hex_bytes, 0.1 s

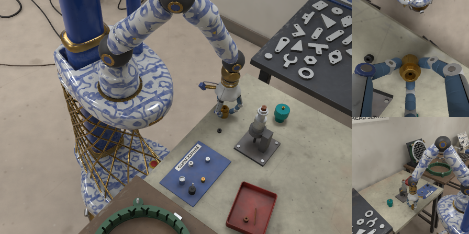R 204 1182 983, 0 100 1, 60 -1 80, 34, tips 0 -25 146, 22 12 146, -21 12 146. Base. Camera 1213, 2 78 62, 100 -2 0

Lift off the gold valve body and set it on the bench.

8008007BA7FF7FE80CBD38007EC8018148058017ED805801800800800
